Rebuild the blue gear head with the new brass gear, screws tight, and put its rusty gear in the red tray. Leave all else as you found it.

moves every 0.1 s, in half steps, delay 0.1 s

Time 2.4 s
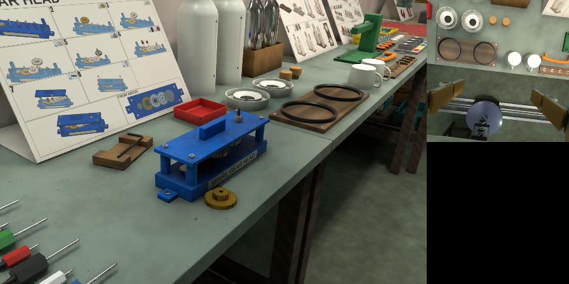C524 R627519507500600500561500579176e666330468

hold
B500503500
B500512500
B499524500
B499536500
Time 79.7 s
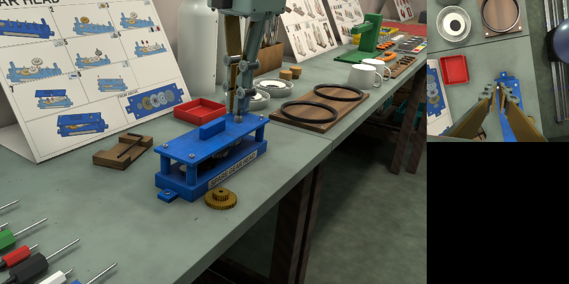C524 R515558426500600501570500428007e573375398

R500500500499420498500
R500500500500420500500
R500502500500420500500
R500502500500420500500
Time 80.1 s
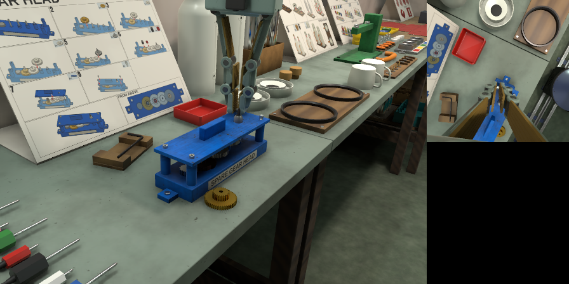C524 R515558426500600500598500481007e573375398

R500502500500422500500
R500502500500422500500
R500502500500420500500
R500502500500420500500
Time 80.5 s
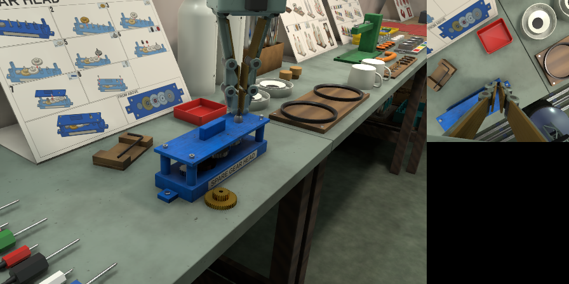C524 R515558426500600500592500540007e573375399

R500502500500422500500
R500502500500420500500
R500502500500420500500
R500502500500420500500
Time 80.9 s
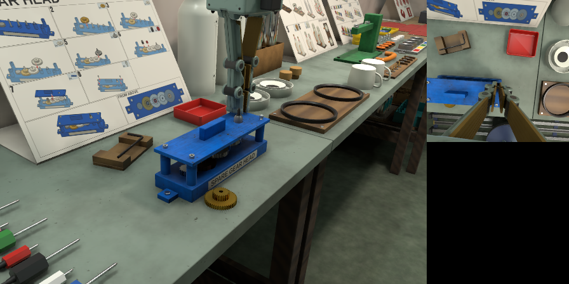C524 R515558426500600500552500585007e573375399

R500502500502420499500
R500502500502420499500
R499502498500420500500
R500502500500420500500
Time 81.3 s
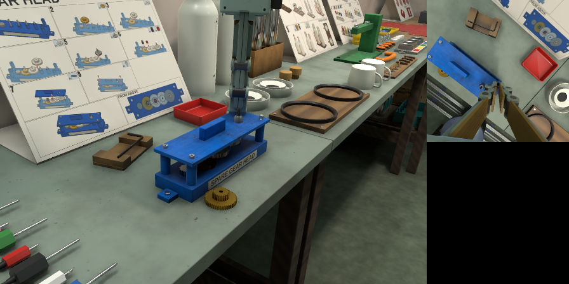C524 R515558426500600500494500600007e573375398

R500502500500422500500
R500502500500422500500
R500502500500420500500
R499502498500420500500
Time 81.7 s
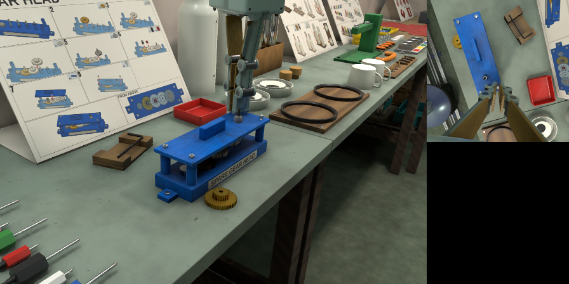C524 R515558426500600500439500579007e573375399

R499502498500420500500
R500502500500420500500
R500502500500420500500
R500502500500420500500
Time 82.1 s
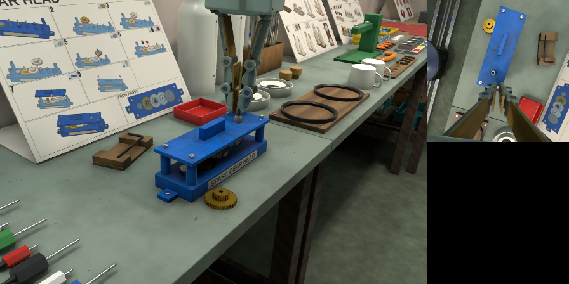C524 R515558426500600500405500530007e573375399

R499502498500420500500
R499502498500422500500
R499502498500420500500
R500502500500420500500
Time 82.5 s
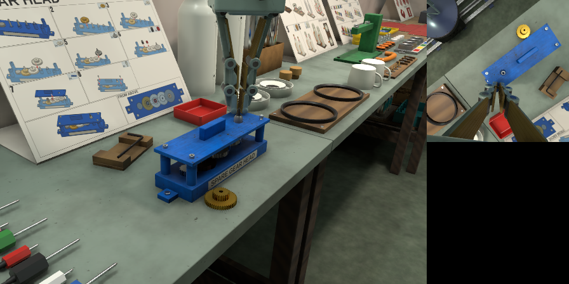C524 R515558426500600500404500470007e573375398

R500502500500422500500
R500502500500432500507
R500502500500460500500
hold
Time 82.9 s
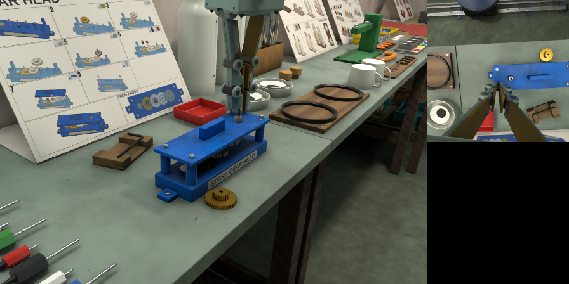C524 R515558426500600500433500426007e573375398

hold
hold
hold
hold
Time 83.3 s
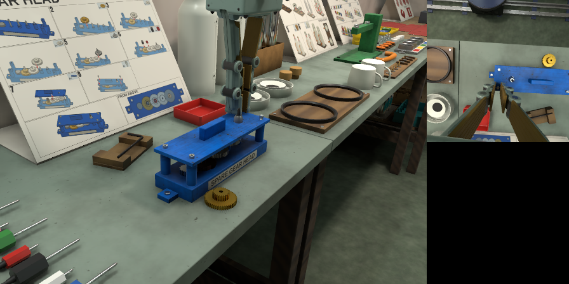C524 R515558426500600500434500425014e573375398

hold
R500500500500534500500
R499500498500566500500
R499500498500580500500
R500500500500580500500
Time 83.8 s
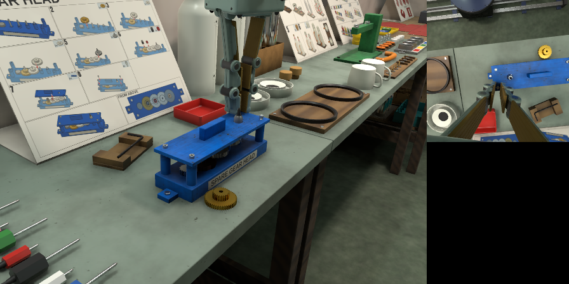C524 R514558426500600500414500449014e573375398

R501500502500580500500
R500500500500580500500
R500500500500580500500
R500500500500578500500
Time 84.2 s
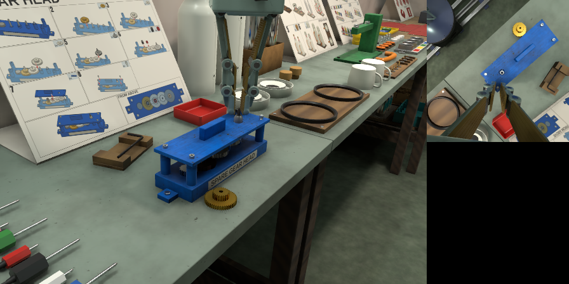C524 R514558426500600500400500508014e573375399

R500500500500578500500
R500500500500580500500
R500500500500580500500
R500500500500580500500
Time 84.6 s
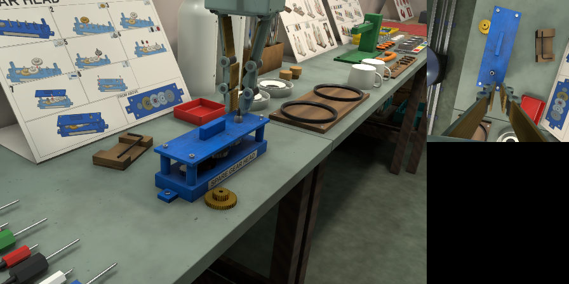C524 R515558426500600500422500563014e573375399

R500500500500580500500
R500500500500580500500
R500500500500580500500
R500500500500580500500
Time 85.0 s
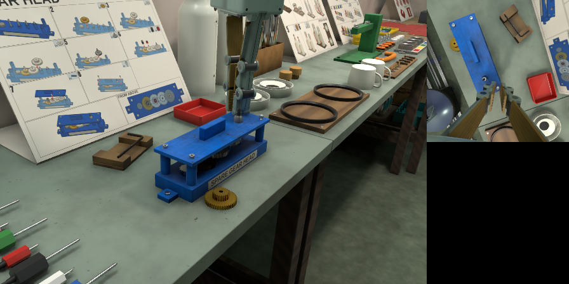C524 R515558426500600500472500596014e573375399

R500500500500580500500
R500500500500580500500
R500500500500580500500
R499500498500578500500
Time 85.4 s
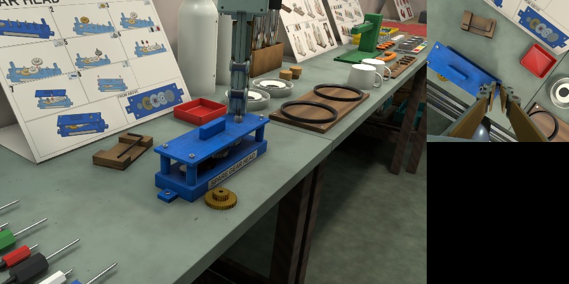C524 R515558426500600500532500595014e573375399

R499500498500578500500
R500500500500580500500
R501500502500580500500
R500500500500580500500
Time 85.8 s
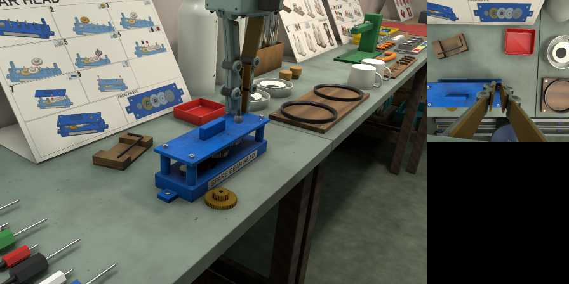C524 R514558426500600500580500560014e573375398

R500500500500580500500
R500500500500580500500
R500500500500580500500
R500500500500578500500
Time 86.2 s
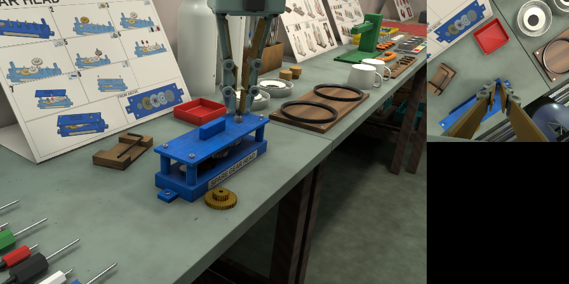C524 R515558426500600500600500503014e573375398

R500500500500578500500
R500500500500580500500
R500500500500580500500
R500500500500580500500
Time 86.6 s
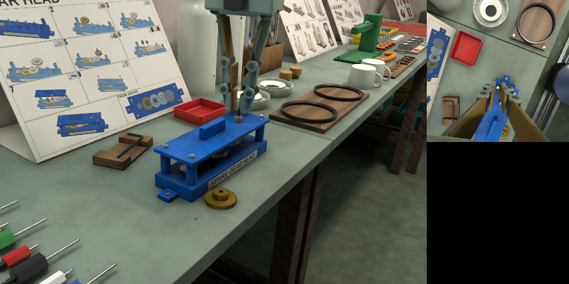C524 R514558426500600500584500446014e573375398

R500500500500580500500
R500500500500580500500
R500502500500578500500
R500500500500578500500
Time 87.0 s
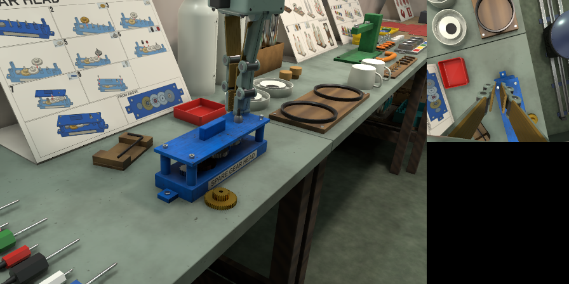C524 R514558426500600500538500408014e573375398

R500500500500580500500
R502500499500570500500
R502500499500540500500
R500500500
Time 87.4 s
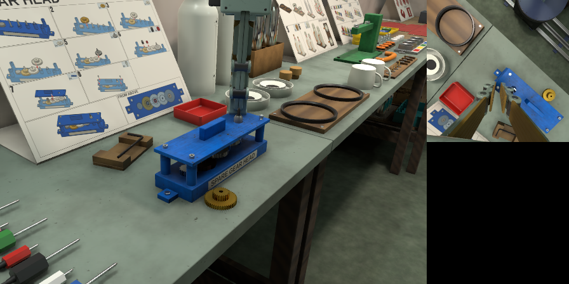C524 R515558426500600500486500401014e573375399

hold
R500500500500498500493
R500500500
hold
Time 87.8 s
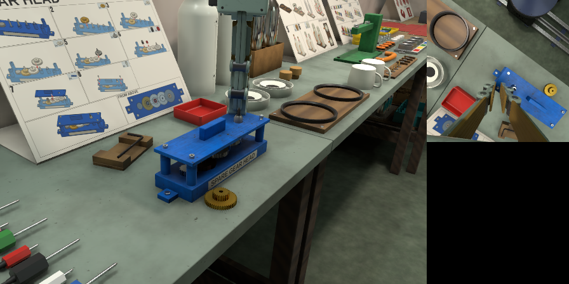C524 R515558426500600500484500401014e573375399

hold
hold
hold
R500500500500500500497
hold
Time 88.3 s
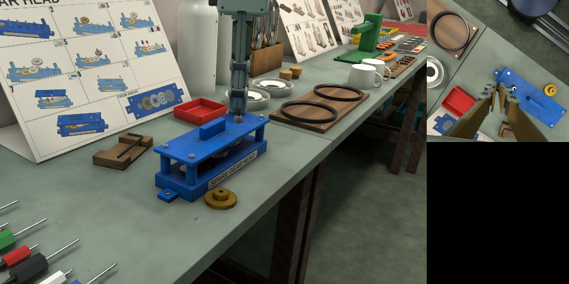C524 R515558426500600500484500401007e573375399

hold
R500500500500466500500
R500500500500434500500
R499500498500420500500
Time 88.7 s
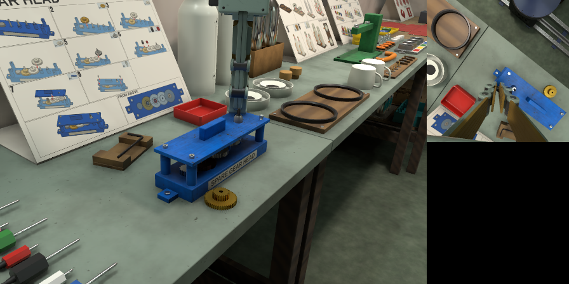C524 R515558426500600500501500400007e573375399

R500500500500420500500
R500500500500420500500
R500500500500420500500
R500500500500420500500
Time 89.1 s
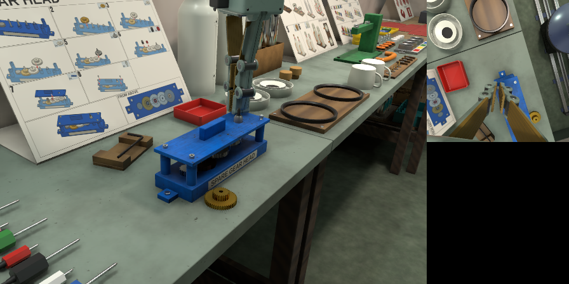C524 R515558426500600500558500419007e573375398

R500500500500422500500
R500500500500420500500
R499500498500420500500
R499500498500420500500
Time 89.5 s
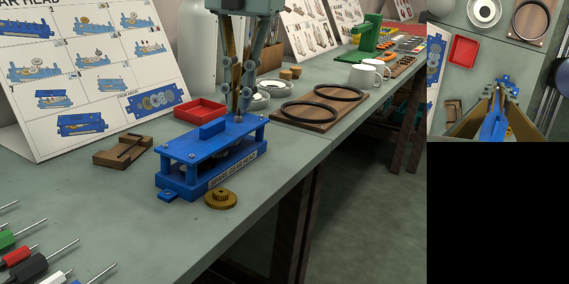C524 R515558426500600500594500466007e573375398

R500500500500420500500
R500500500500422500500
R500500500500420500500
R500500500500420500500
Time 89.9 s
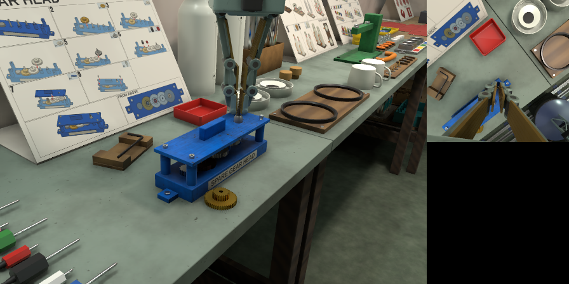C524 R515558426500600500597500526007e573375398

R500500500500422500500
R500500500500420500500
R499500498500420500500
R499500498500420500500
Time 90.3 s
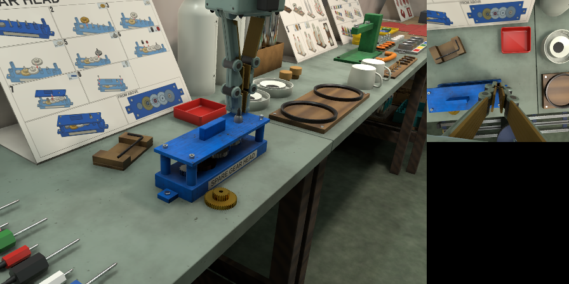C524 R515558426500600500564500576007e573375399

R500500500500422500500
R500502500500420500500
R500502500500420500500
R500502500502420499500
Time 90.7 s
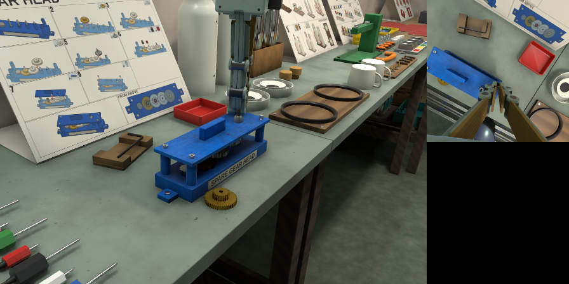C524 R515558426500600500510500600007e573375399

R500502500502420499500
R500502500500420500500
R500502500500422500500
R500502500500420500500
